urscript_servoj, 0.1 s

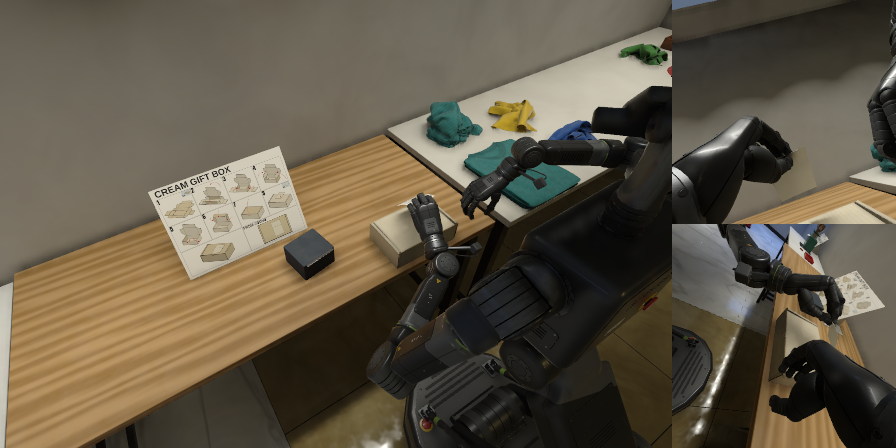R joints 62 62 -69 125 84 -57 -15, 359 -149 132, 0 0 -100, 31 95 0, 36, tips 15 21 124, 21 72 125, 4 73 126, -12 73 121, -28 75 109. L joints 18 29 -59 117 -79 -43 109, 449 3 189, 85 -44 -29, -35 -5 -94, 0, tips 16 -44 123, 21 -54 125, 4 -54 125, -12 -47 120, -27 -51 109. Torso joints 296. Base. Camera -129 617 943, 61 -33 -72, -51 -86 -4
servoj([1.0826, 1.0769, -1.1961, 2.1748, 1.4698, -1.0031, -0.2568]) # right
rq_move(158) # right
set_thumb([0.015, 0.021, 0.124]) # right
set_index([0.021, 0.072, 0.125]) # right
set_middle([0.004, 0.073, 0.126]) # right
set_ring([-0.012, 0.073, 0.121]) # right
set_little([-0.028, 0.075, 0.109]) # right
servoj([0.3177, 0.5003, -1.0237, 2.0453, -1.3843, -0.7562, 1.8976]) # left
rq_move(255) # left
set_thumb([0.016, -0.044, 0.123]) # left
set_index([0.021, -0.054, 0.125]) # left
set_middle([0.004, -0.054, 0.125]) # left
set_ring([-0.012, -0.047, 0.120]) # left
set_little([-0.027, -0.051, 0.109]) # left
set_torso([0.296])
set_base([0.000, 0.000, 0.0000])

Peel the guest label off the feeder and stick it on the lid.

set_little([-0.028, 0.074, 0.109]) # right
servoj([0.3217, 0.4588, -1.0369, 2.0148, -1.3998, -0.7516, 1.8992]) # left
set_thumb([0.018, -0.060, 0.116]) # left
set_index([0.020, -0.041, 0.120]) # left
set_middle([0.005, -0.048, 0.122]) # left
set_ring([-0.012, -0.046, 0.120]) # left
set_base([0.000, 0.000, -0.0002])
